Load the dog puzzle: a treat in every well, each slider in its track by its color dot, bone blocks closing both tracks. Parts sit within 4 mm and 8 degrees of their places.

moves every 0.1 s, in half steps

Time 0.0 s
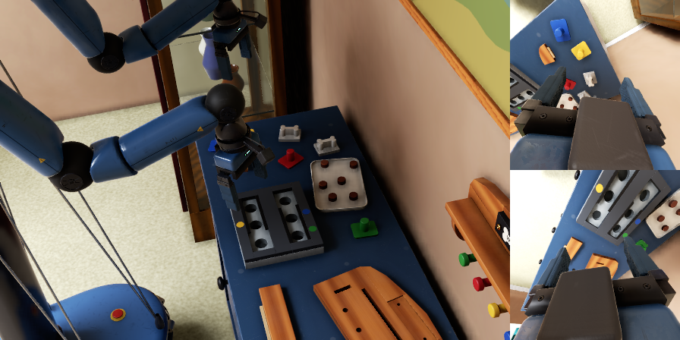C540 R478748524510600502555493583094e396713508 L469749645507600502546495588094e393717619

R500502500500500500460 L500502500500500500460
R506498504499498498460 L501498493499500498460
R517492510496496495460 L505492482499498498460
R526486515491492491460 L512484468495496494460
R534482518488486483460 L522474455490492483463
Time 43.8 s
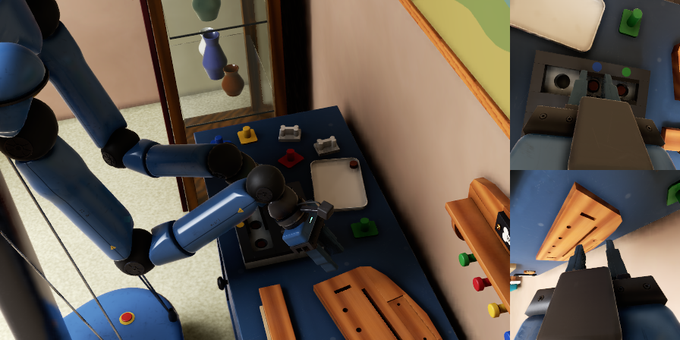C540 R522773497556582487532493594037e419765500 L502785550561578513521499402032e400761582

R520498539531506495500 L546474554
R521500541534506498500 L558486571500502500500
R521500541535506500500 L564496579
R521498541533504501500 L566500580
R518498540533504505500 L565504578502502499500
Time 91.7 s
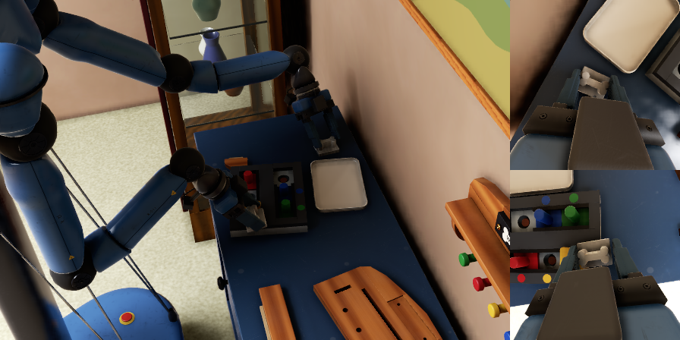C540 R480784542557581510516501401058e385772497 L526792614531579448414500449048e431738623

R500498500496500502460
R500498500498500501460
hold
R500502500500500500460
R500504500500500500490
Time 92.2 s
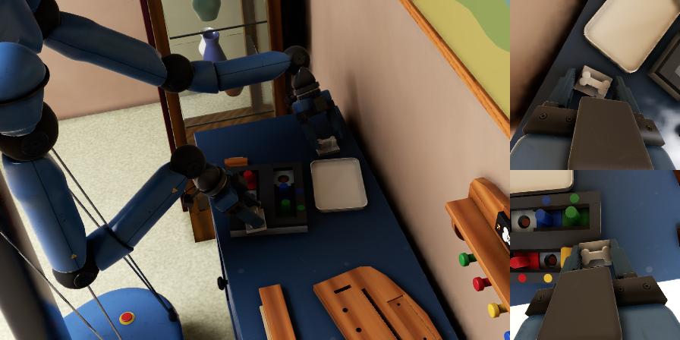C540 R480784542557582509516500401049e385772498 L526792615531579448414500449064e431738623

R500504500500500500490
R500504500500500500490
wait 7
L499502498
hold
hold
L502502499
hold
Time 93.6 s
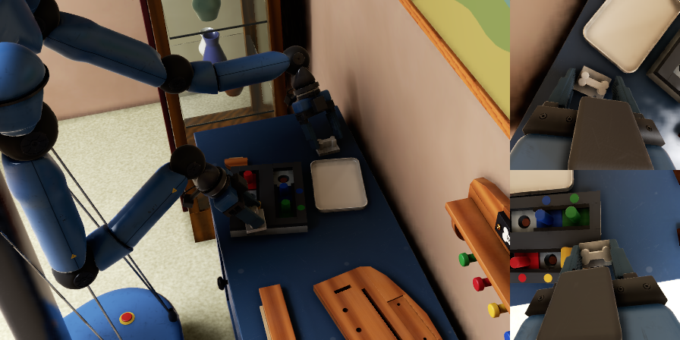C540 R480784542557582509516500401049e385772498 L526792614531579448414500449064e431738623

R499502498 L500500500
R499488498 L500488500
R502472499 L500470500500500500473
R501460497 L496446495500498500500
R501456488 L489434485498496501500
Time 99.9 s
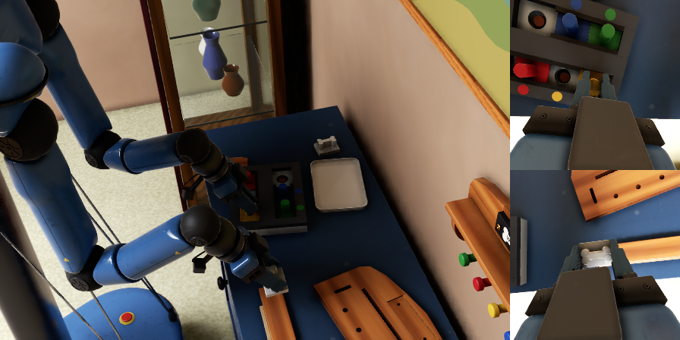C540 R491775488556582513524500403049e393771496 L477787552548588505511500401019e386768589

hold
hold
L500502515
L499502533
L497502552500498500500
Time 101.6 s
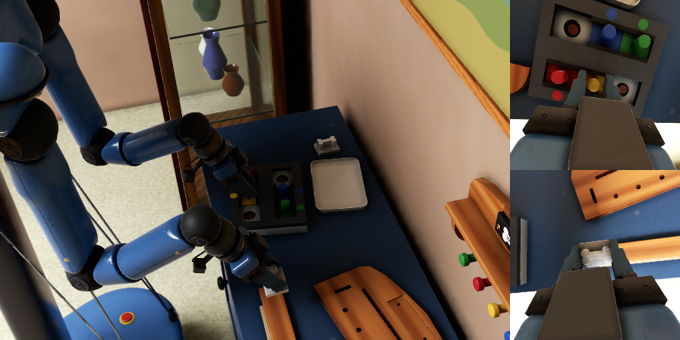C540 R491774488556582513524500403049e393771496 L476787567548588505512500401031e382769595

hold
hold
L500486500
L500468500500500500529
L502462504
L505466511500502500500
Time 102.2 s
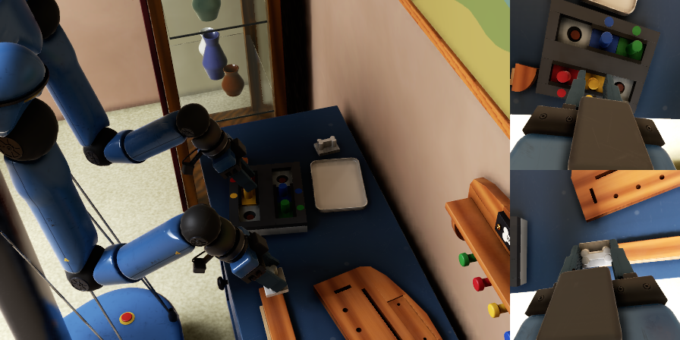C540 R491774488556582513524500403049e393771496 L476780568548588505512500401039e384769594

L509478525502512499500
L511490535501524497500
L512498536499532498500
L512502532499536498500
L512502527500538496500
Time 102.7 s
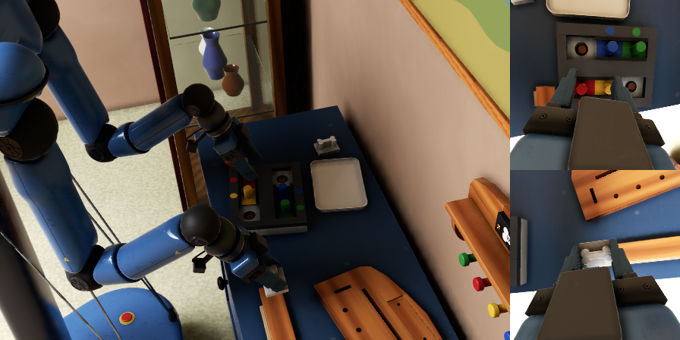C540 R491774488556582513524500403049e393771496 L479777576549587492485500401060e384769597

L510502526500538496500
L510502526499536498500
L508502527499536498500
L508502527499538498500
L510504526498538496500
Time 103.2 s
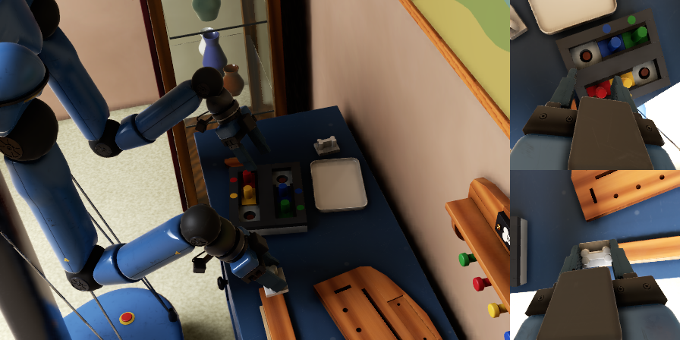C540 R491774488556582513524500403049e393771496 L482777584545585474451500413060e386769602

L508504527498538496500
L506502528499536498500
L508502527499536498500
L508504527497538499500
L506504528497538499500
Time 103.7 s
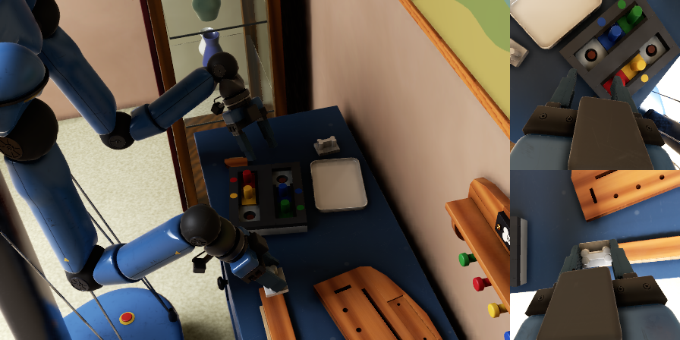C540 R491774488556582513524500403049e393771496 L484777591534584458423499436060e392767607

L506502528499536498500
L506504528499536498500
L505506526497538499500
L504514524497538499500
L503520523497536499500
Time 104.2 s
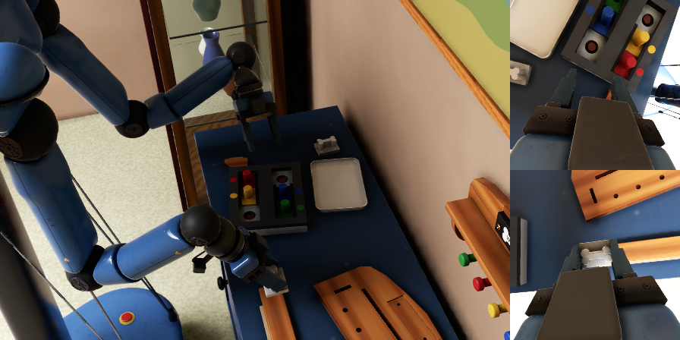C540 R491774488556582513524500403049e393771496 L485779599518582446405500468060e401763612

L500528515497536499500
L497534508497536499500
L495548502497532499500
L496558502500524500500
L498552501500514500500
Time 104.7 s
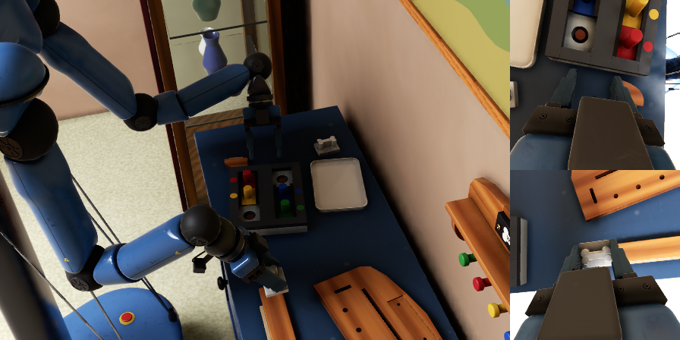C540 R491775488556582513524500403049e393771496 L484791600502581441400499496060e407760615

L500536500
L499518494
L501506487
L502502484
L499502483
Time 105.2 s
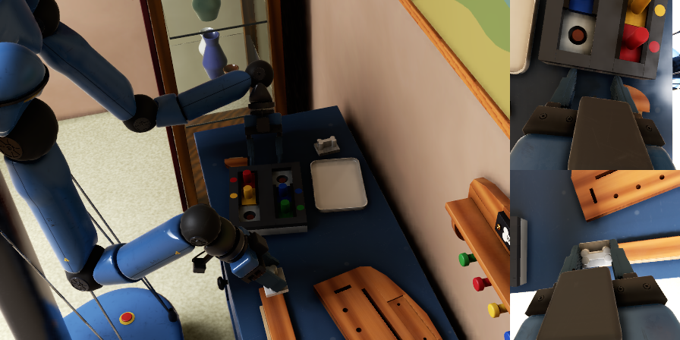C540 R491774488556582513524500403049e393771496 L485794597502581441400500497060e407760614

L497502479500498500500
L497502473500496500500
L496502467500492500500
L495502460500490500500
L497502458500490500500
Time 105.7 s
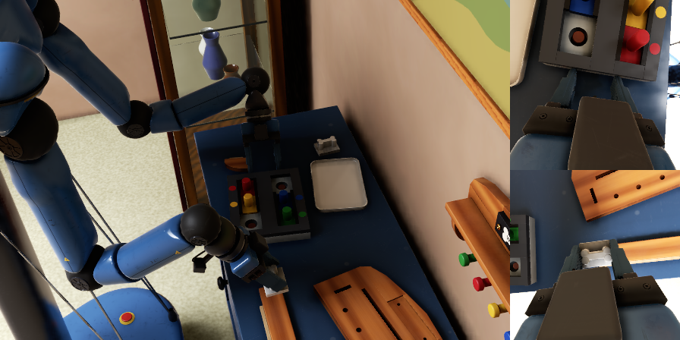C540 R491774488556582513524500403049e393771496 L483794589505581442400500490060e403762611

L497502458500490500500
L495504459500490500500
L495504459498488501500
L495502460498490501500
L497502464500492500500
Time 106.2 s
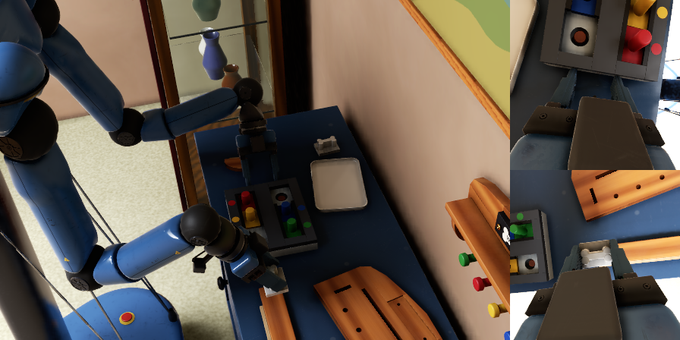C540 R491774488556582513524500403049e393771496 L482794579511581443402499481060e398765606

L499502472
L499502483499498498500
hold
hold
hold
R496504511 L499496507
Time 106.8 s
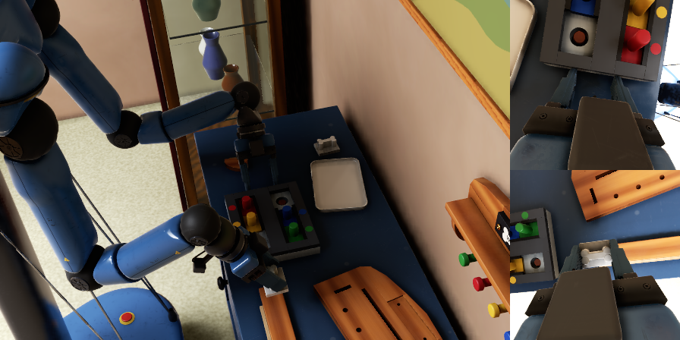C540 R491774488556582513524500403049e393771496 L482794576512581443402500479060e397765605

R493506527 L498488514500500500506
R488508551 L499478513
R482508572 L505468511
R480510583500502500500 L523460523500496500500
R478514589501502502500 L544458540498490501500
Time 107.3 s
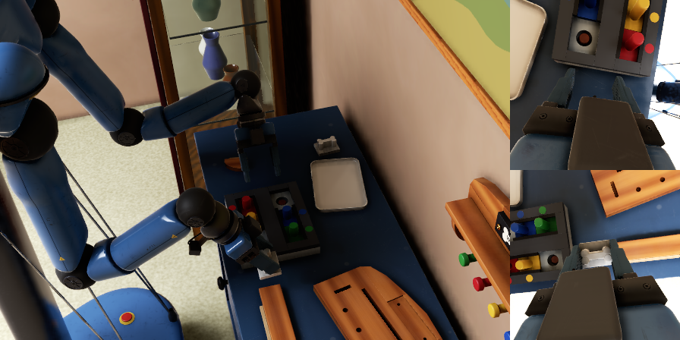C540 R487776503556582512523499403049e386772498 L484787580513581443402500478066e400764607

R479514590501502502500 L562470556498486501500
R480516588 L576482567500482500500
R482518578501500502500 L583492573499480498500
R485518564 L584498574499480498500
R489514544 L583502573499478498500
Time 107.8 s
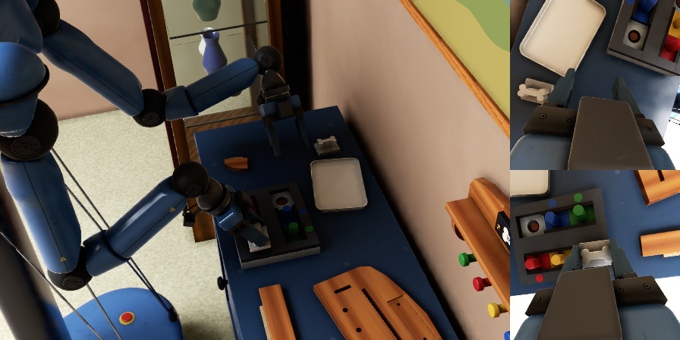C540 R482780525555583511521500402049e383772497 L504781598522580444407499462066e415755614

R494510525500500500500 L581504573499478498500
R496506511 L576508567499482498500
R499504503 L566508560499486498500
L548508544500490500500
R500502500 L528508525
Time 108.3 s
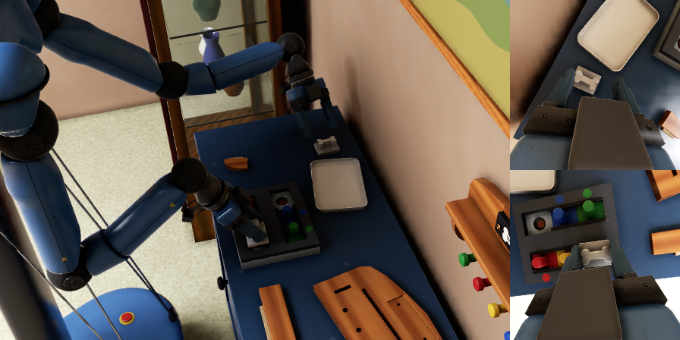C540 R481781529555583511521499402049e383772497 L523783615530579447414499449066e428741623

L513506510
hold
hold
R501504502498500496500 L503510497
R503508503494502492500 L506520495501500497500
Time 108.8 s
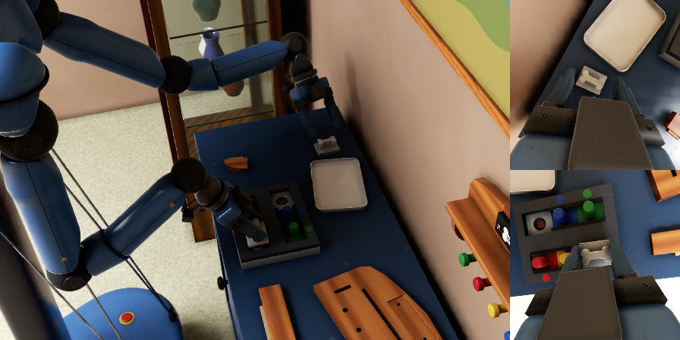C540 R481781529556582511521499402049e382772497 L525784616531579448414499448066e430739624

R503512503491502489500 L508530492
R503512501490502487500 L506538493
R502514499493500490500 L505532496
R500514500498500495500 L502522499500500500460
R497508499 L500514500500500500460
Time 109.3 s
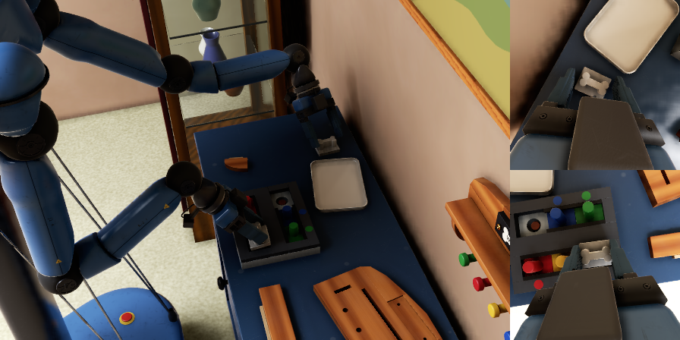C540 R482784529563577505519491402049e378771494 L526791615531579448414500449066e431738623

R496506500 L500506500500500500460
R497508499499500507500 L500504500
R500512500499500512500 L500502500500500500460
R503514501499500512500 L503502501500500500460
R503516501496500511510 L503504501500500500490
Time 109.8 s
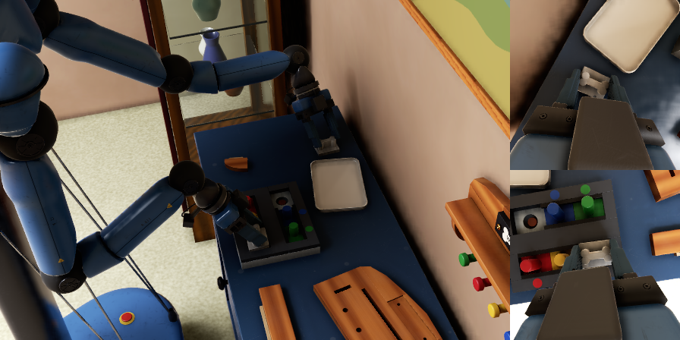C540 R481786529558581504520491402049e380772496 L526792615532579448414500449049e431738623

R503512501 L503504501500500500490
R502510499499500503500 L500502500500500500490
R502508499
hold
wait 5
L503504501
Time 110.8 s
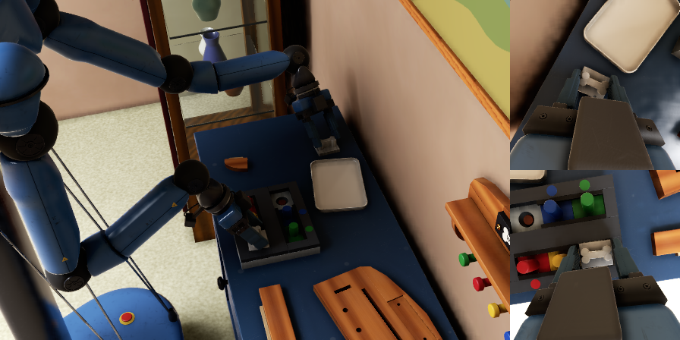C540 R482787529555583504521491403058e382772496 L526792615532579448414500449048e431738623

hold
hold
hold
R503490501 L502488499
R502474499500500500511 L502470499
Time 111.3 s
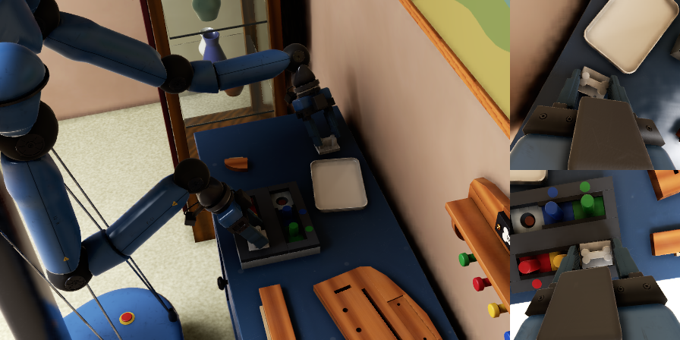C540 R482785529555583504521490403059e383772497 L526789615532579448414500448048e431738623

R502458495 L497456493
R504454485502502499500 L490450483500496500500
R513458461506506499500 L486458469500484500500
R520466436510510498500 L480472456500472500500
R524480426510512498500 L478484455499466498500
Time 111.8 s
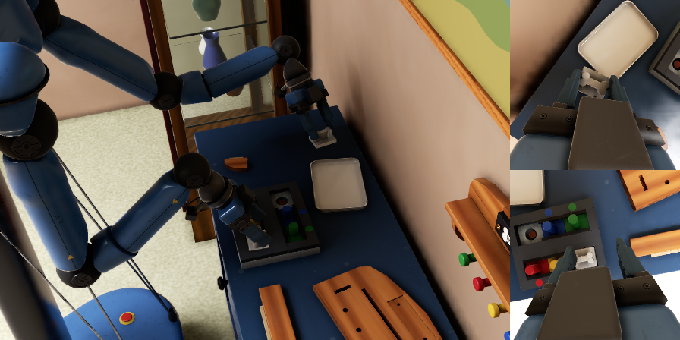C540 R485774519556582505515496401069e387772498 L522779607539580454423501436048e424747618

R526490430510512498500 L480490461499464498500
R518496448506508499500 L481496462498464501500
R510500469 L482500464498464501500
R505502487500502500500 L482500464500464500500
L481500462500466500500
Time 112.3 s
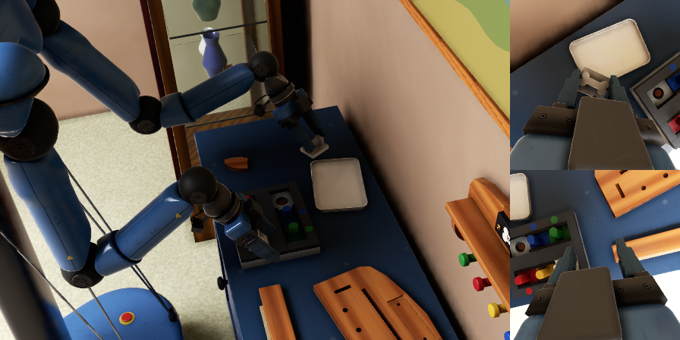C540 R489773509557582506510500401069e390772498 L517777597553579470450501414048e411758608

L479502463500464500500
L479502463500464500500
L479502463499464498500
L479502463500464500500
L479504463500464500500
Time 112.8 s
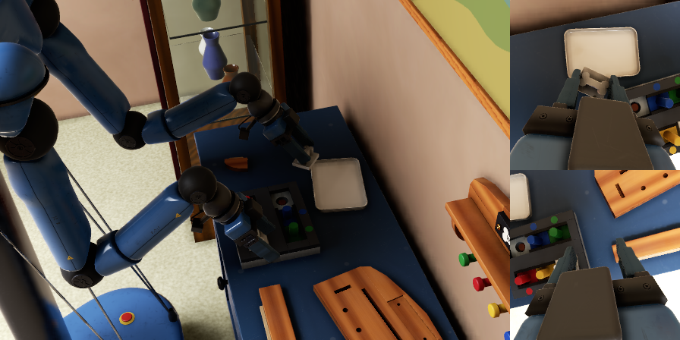C540 R489773509557582506510500401069e390772498 L511777587560579490482501402048e403763600

L479504463500464500500
L477504464500464500500
L478502466498464501500
L476504465497464499500
L476504465500464500500
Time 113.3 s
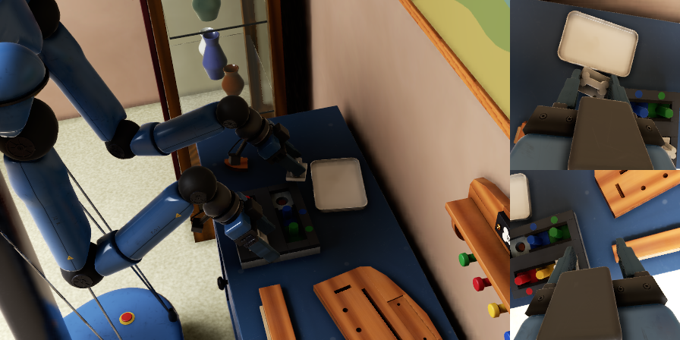C540 R489773509557582506510500401069e390772498 L505778577561579510517500401048e399764593

L476506465500464500500
L477508462500464500500
L475510459500468500500
L472510458500472500500
L477510464500482500500
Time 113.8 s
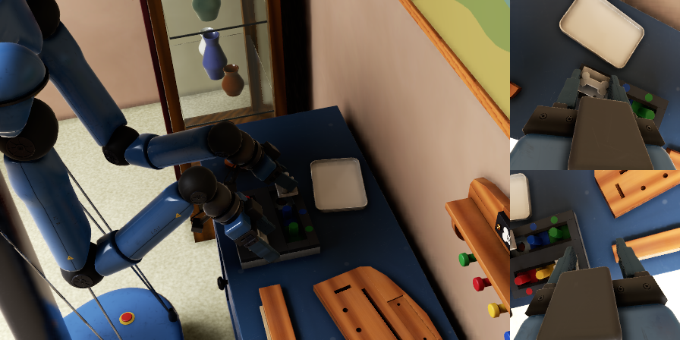C540 R489773509557582506510500401069e390772498 L498780566555579528545500411048e399762585

L484510474
R500502500 L492506486498498501500
hold
hold
hold
L498504501500500496500
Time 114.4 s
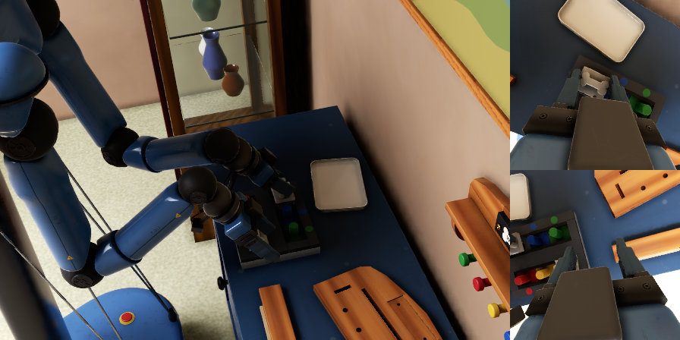C540 R489773509557582506510500401069e390772498 L496780563554579529547500412048e399762583

L496508500503500492500
L496510500504500489500
L496512500503500488500
L498512501500502491500
L498512501
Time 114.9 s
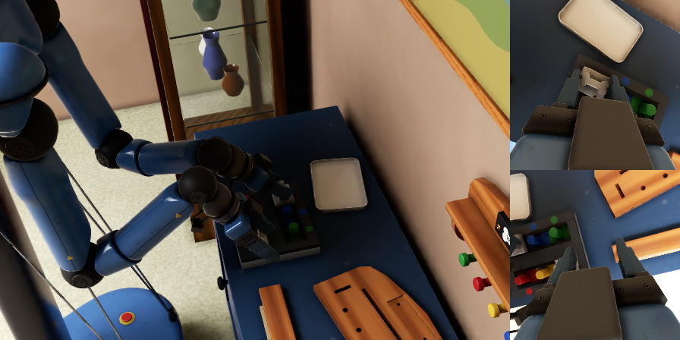C540 R489773509557582506510500401069e390772498 L495783563561573530547498412048e394764585

L497508499
L495504498
L497506499500500504500
L500512500498500510500
L503514501497500512500
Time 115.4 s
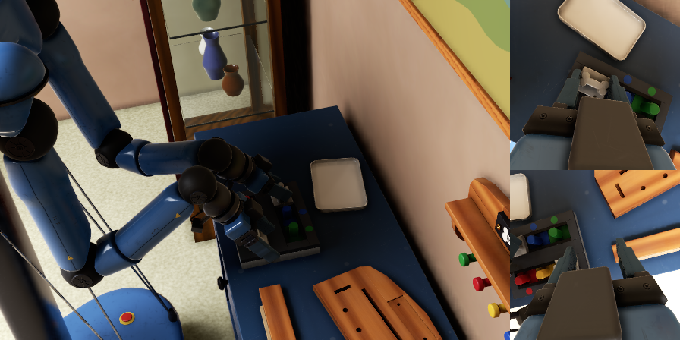C540 R489773509557582506510500401069e390772498 L495784563558576529546498411048e394764585

L503514501499500512510
L502510499
L500504500
L500504500
hold
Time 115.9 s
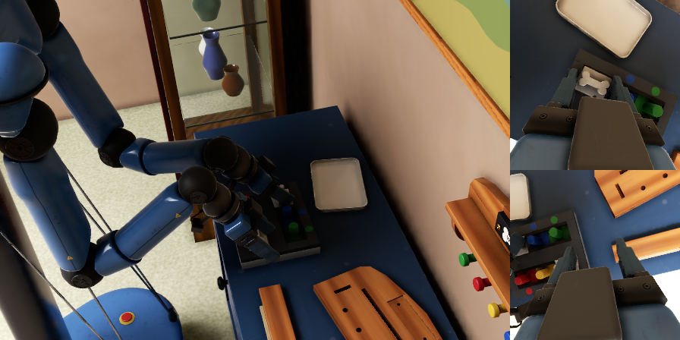C540 R489773509557582506510500401069e390772498 L495786563554579529546500411058e396763584

hold
hold
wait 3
L500490500
L498478501500500500522
L497464497
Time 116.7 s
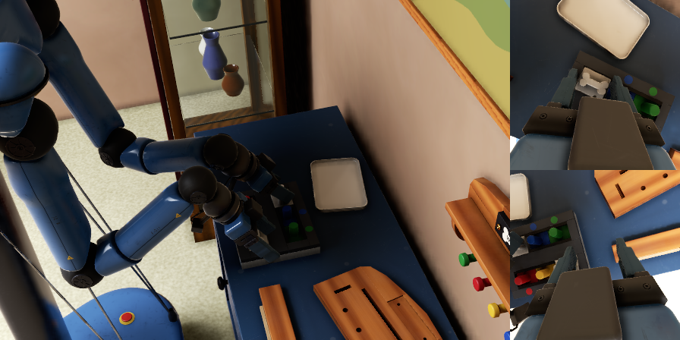C540 R489773509557582506510500401069e390772498 L495784563555579529546500411058e397763584

L490452493
L474444485
L455444478
L451452474
L457464477
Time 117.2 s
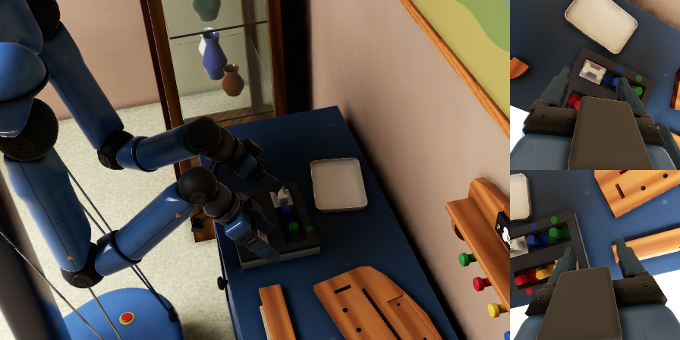C540 R489773509557582506510500401069e390772498 L487769559555579528546500411080e396763581

L469476483
L480488489
L492496497
hold
hold
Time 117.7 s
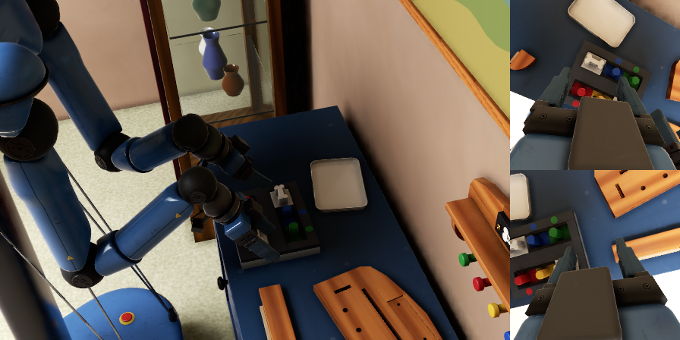C540 R489773509557582506510500401069e390772498 L482765556555579529547500411080e395763580

hold
hold
hold
hold
hold
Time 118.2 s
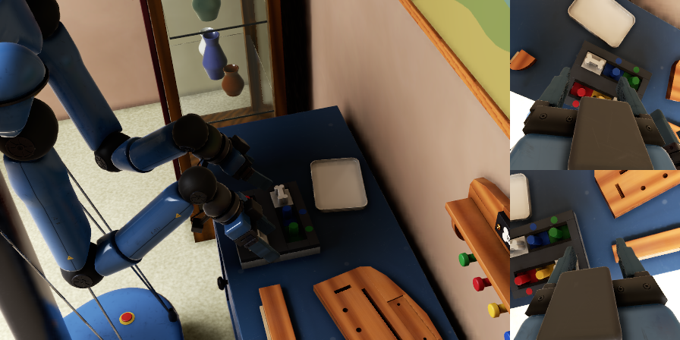C540 R489773509557582506510500401069e390772498 L482765556555579529547500411080e395763580

hold
hold
hold
hold
hold
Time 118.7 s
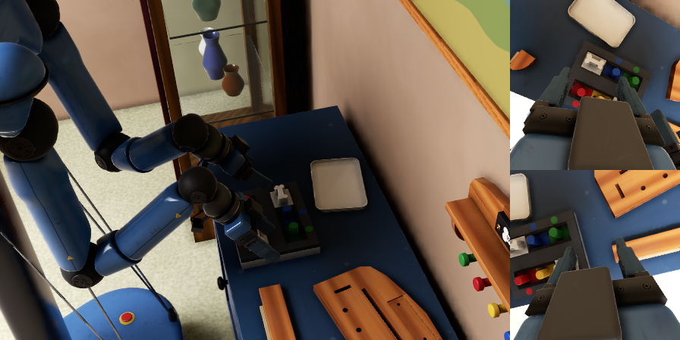C540 R489773509557582506510500401069e390772498 L482765556555579529547500411080e395763580

done
